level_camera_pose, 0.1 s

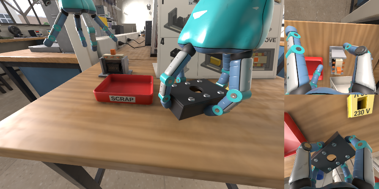R 91 96 137, 0 100 -1, 31 -1 -95, 52, tips 0 -32 123, 50 0 123, 0 33 123, -51 0 123. L -169 40 336, -1 100 1, -67 -2 74, 76, tips 0 46 124, 95 0 110, 0 -43 123, -95 0 110. Base. Head -12 34. Camera 147, 0 57 82, 100 0 0
R523524284500600499531499405052t500500500i500500500m500500500r500500500 L458510334499600501433498574076t500500500i500500500m500500500r500500500 B500500500 E500500

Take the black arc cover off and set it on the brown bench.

R525530281500600499533499405037t500531484i449502480m500456473r552502481 L465506336499600501466499594079i502500499m500497501r498500499
